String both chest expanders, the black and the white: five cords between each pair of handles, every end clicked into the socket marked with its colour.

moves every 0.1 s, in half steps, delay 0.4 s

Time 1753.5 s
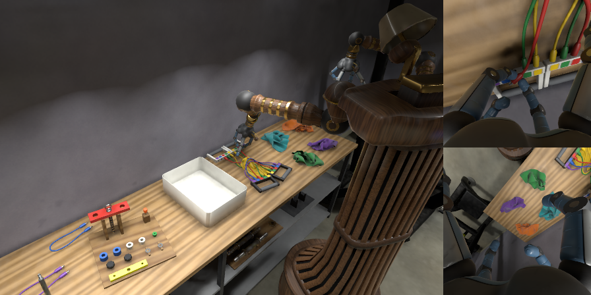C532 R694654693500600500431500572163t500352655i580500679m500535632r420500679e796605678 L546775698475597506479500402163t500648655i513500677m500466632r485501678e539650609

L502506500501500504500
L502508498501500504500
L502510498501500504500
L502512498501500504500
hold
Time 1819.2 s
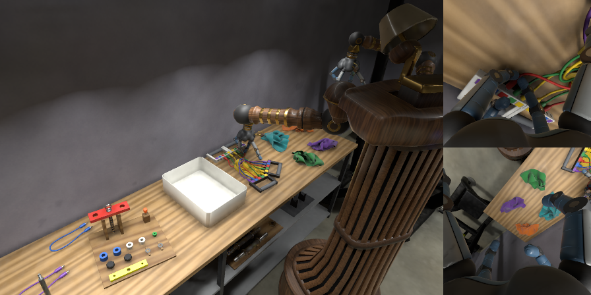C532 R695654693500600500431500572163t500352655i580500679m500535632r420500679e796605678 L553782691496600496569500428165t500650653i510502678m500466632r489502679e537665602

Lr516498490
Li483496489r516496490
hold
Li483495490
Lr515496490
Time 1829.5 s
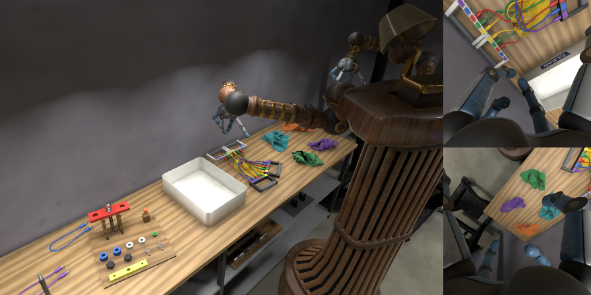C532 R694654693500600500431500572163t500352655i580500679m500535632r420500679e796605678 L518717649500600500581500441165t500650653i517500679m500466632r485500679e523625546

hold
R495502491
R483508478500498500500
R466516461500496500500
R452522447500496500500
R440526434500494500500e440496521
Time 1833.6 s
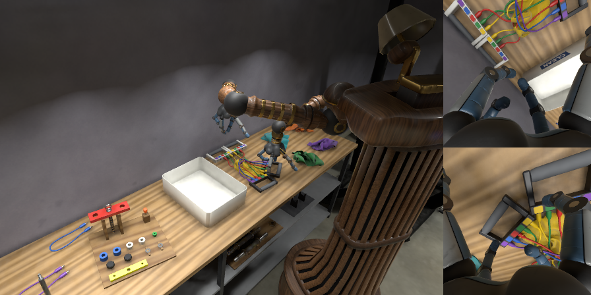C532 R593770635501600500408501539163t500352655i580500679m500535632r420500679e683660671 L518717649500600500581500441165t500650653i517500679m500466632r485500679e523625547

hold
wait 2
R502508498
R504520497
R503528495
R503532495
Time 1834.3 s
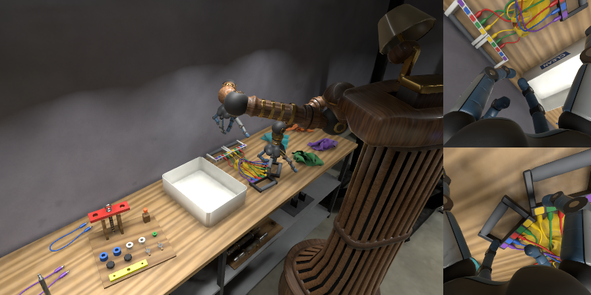C532 R593771635500600500408500539163t500352655i580500679m500535632r420500679e683662671 L518718649500600500581500441165t500650653i517500679m500466632r485500679e523625547

R506530497e495518491
R510522499500504502500e499512496
R522512499500510502500e509508505
R534504499500516500500
R536498501500518500500
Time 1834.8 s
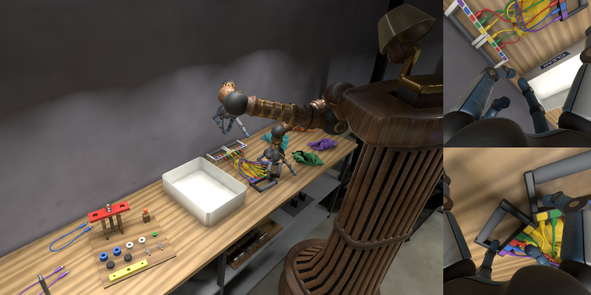C532 R593778634500600500408500539163t500352655i580500679m500535632r420500679e683666669 L518718649500600500581500441165t500650653i517500679m500466632r485500679e523625547

R539498502500518500500i499500499
R538498500500518500500i497499499r500499500
R538498500500518500500r500498500e522498515
R538498500500518500500i496498499r500497500e520500513
R539498502500518500500i497498500r499496500e524500515
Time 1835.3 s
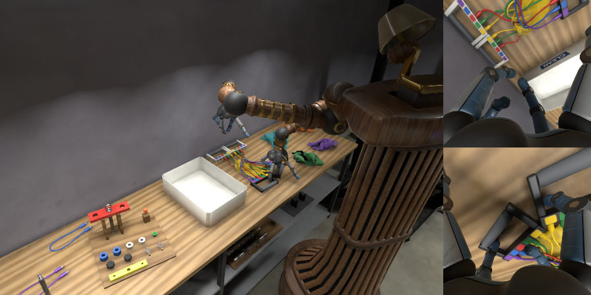C532 R600781635500600500414500550163t500352655i581500679m500535632r420501679e687667672 L518718649500600500581500441165t500650653i517500679m500466632r485500679e523625547

R538500500500518500500r498496500e522500513
R536498501500518500500i499500502r498498500
R527492502498514498500i500502502r497499500
R515482504498510498500i501503502r496501500
R502466500500506500500i502504501r496503500
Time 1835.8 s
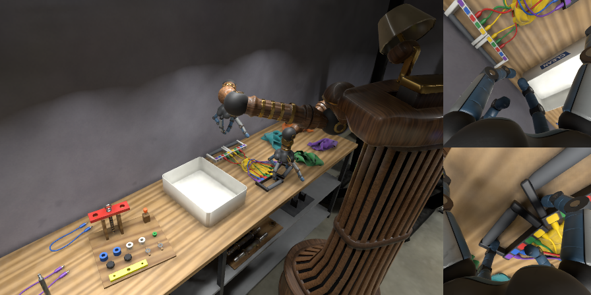C532 R611781635499600501425499566163t500352655i578499678m500535632r421499679e696666678 L518717649500600500581500441165t500650653i517500679m500466632r485500679e523625547

R495450495i501503500r497503500
R497432490i500500499r501501500e490460503
R500418486i499498499r503499500e495448507
R501410482e499454506
R504412483e499458504
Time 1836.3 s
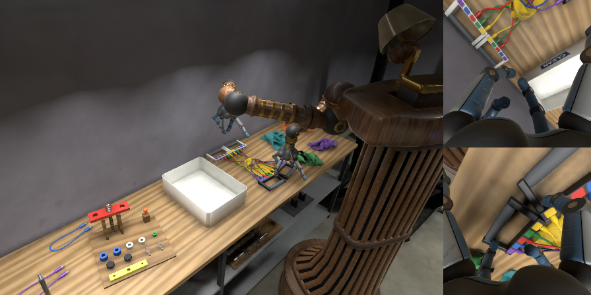C532 R614775636499600500431499572163t500352655i580502680m500535632r418500679e699665680 L518718649500600500581500441165t500650653i517500679m500466632r485500679e523625547

R506412483e496452503
R510408482e501446504
R520402487e511446508
R531398489e524442511
R540396494e528440510
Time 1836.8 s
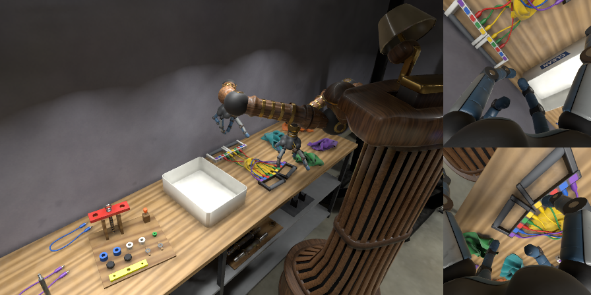C532 R613753632499600500431499572163t500352655i579501679m500535632r420500679e699652682 L518718649500600500581500441165t500650653i517500679m500466632r485500679e523625547

R546394495e536440511
R546392495e538438509
R547396493e537446507
R546394495e539444504
R548394497e543442502
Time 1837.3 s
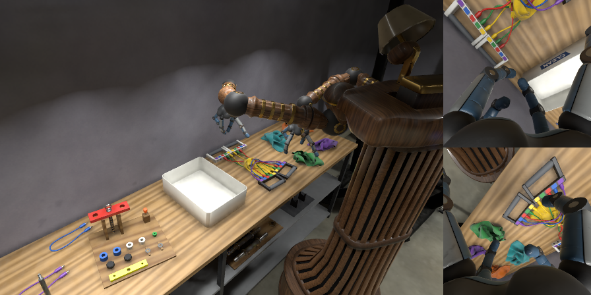C532 R620725629499600500431499572163t500352655i579501679m500535632r420500679e705635685 L518717649500600500581500441165t500650653i517500679m500466632r485500679e523625547

R553396504e551446503
R559402516e561452503
R564412533e574462505
R568424551e586476507
R572440566e598486508
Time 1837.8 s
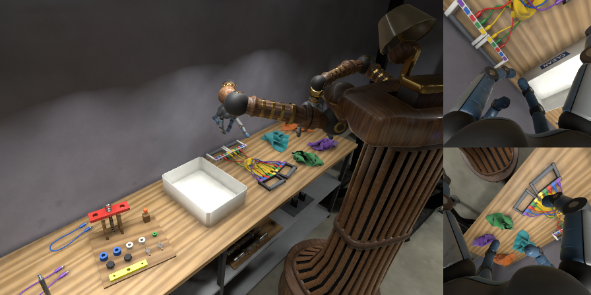C532 R633695628499600500430499572163t500352655i579501679m500535632r420500679e718617687 L518718649500600500581500441165t500650653i517500679m500466632r485500679e523625547

R574456578e600496505
R573462582e597502502
R573466584e595508498
R573468586e590508493
R571468584
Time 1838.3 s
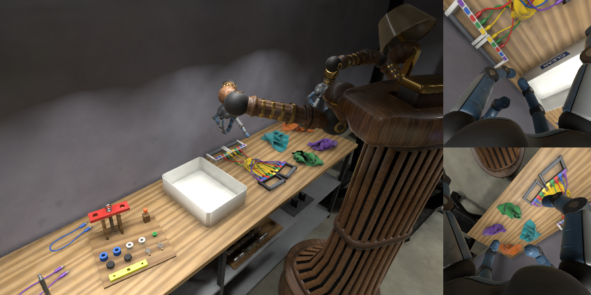C532 R651675642499600500430499572163t500352655i579501679m500535632r420500679e742608689 L518718649500600500581500441165t500650653i517500679m500466632r485500679e523625547

R573466584
R573466586
R573466586e568506482
R571468586e560504481
R566470579e552498480
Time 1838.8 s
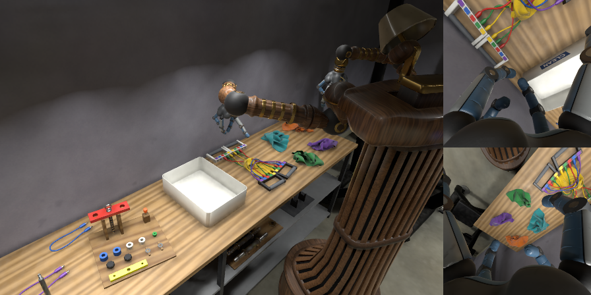C532 R671665665499600500430499572163t500352655i579501679m500535632r420500679e770609688 L518717649500600500581500441165t500650653i517500679m500466632r485500679e523625546

R561474568e546464469
R544482550e530462473
R528488528
R514494512
hold
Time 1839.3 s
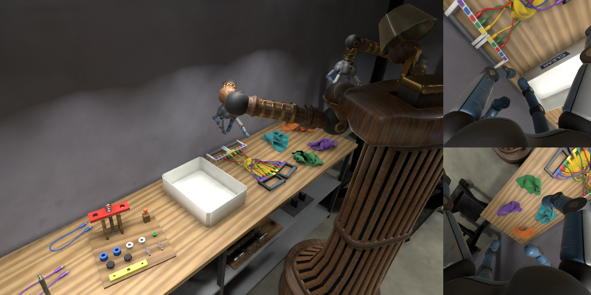C532 R689656688499600499430500572163t500352655i579501679m500535632r420500679e790611682 L518717649500600500581500441165t500650653i517500679m500466632r485500679e523625546

hold
hold
hold
hold
hold
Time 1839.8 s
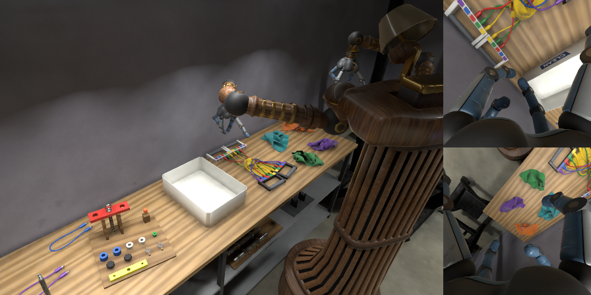C532 R694654694499600500430500572163t500352655i579501679m500535632r420500679e795606678 L518718649500600500581500441165t500650653i517500679m500466632r485500679e523625546

L502494500500508500500
L501492504500518500500
L501490506500530500500
L499488508500540500500e500498514
L499486508500542500500
L499484508500542500500
L499486510500544502500
